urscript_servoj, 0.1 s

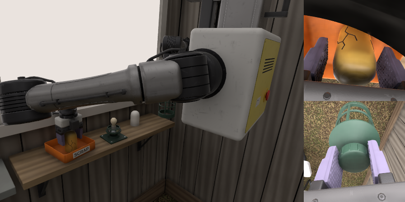R joints 98 24 -83 140 103 -91 -79, 273 -55 290, 0 0 -100, 26 -96 0, 39. L joints 75 45 -95 92 79 -75 52, 545 260 56, 0 0 -100, 6 -100 0, 70. Torso joints 336. Base. Camera -176 628 464, 59 -75 -29, -77 -63 6
servoj([1.7176, 0.4265, -1.4400, 2.4424, 1.8042, -1.5870, -1.3824]) # right
rq_move(150) # right
servoj([1.3107, 0.7846, -1.6537, 1.6076, 1.3733, -1.3153, 0.9139]) # left
rq_move(65) # left
set_torso([0.336])
set_base([0.000, 0.000, 0.0000])

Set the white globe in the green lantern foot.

servoj([1.7184, 0.4266, -1.4392, 2.4418, 1.8054, -1.5873, -1.3828]) # right
rq_move(177) # right
servoj([1.3170, 0.7874, -1.6507, 1.6135, 1.3773, -1.3227, 0.9152]) # left
set_base([0.000, 0.000, 0.0002])
